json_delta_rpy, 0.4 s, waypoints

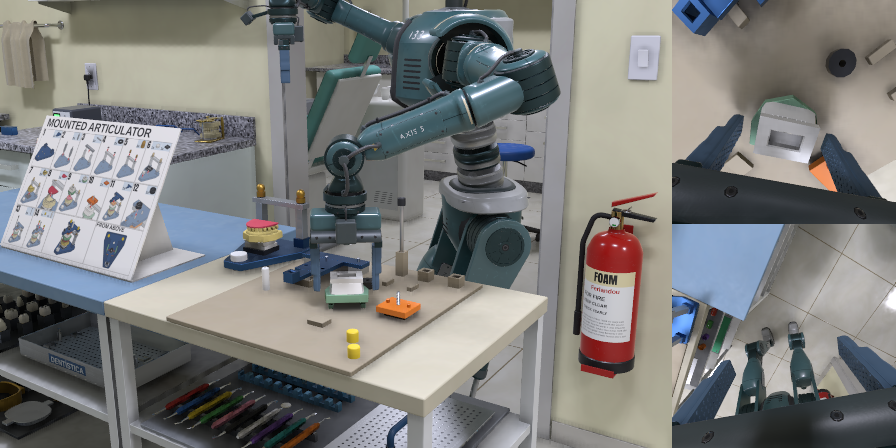R 398 -124 1191, 0 0 -100, 0 -100 0, 110. L 317 527 908, 0 0 -100, -100 6 0, 84. Base. Camera 416 1707 1332, -7 -96 -26, -100 8 -2

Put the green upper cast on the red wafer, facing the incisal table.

{"right": {"position": {"x": 0.0, "y": -0.1, "z": 0.0}}, "left": {"position": {"x": -0.1, "y": 0.1, "z": -12.7}, "rotation": {"roll": 0.0, "pitch": -0.1, "yaw": 0.0}}}
